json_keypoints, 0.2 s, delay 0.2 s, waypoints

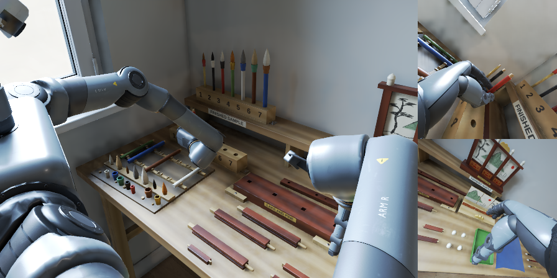R 538 -280 262, 0 0 -100, 100 0 0, 96, tips 17 -13 122, 29 106 123, 6 107 125, -18 107 121. L 623 528 99, 75 66 -10, 66 -75 1, 7, tips 17 -34 124, 24 -58 125, 6 -57 124, -13 -42 57. Base. Camera 114 -542 711, 41 77 -49, 87 -49 -5
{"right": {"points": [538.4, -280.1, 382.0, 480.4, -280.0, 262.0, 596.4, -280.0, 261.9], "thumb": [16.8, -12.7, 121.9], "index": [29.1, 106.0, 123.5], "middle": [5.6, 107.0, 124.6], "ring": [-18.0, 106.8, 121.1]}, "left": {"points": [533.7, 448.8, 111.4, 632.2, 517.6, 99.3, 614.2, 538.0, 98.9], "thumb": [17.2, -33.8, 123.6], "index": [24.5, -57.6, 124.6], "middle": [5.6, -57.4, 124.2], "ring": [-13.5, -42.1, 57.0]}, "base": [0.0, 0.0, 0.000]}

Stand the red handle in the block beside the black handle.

{"right": {"points": [538.5, -279.5, 382.1, 480.6, -279.5, 262.1, 596.6, -279.5, 262.2]}, "left": {"points": [533.3, 451.1, 110.6, 634.0, 517.0, 97.2, 612.1, 542.0, 96.9], "thumb": [17.4, -31.7, 123.8], "index": [24.5, -60.8, 124.6], "middle": [5.6, -60.6, 124.1], "ring": [-13.2, -41.3, 57.5]}}
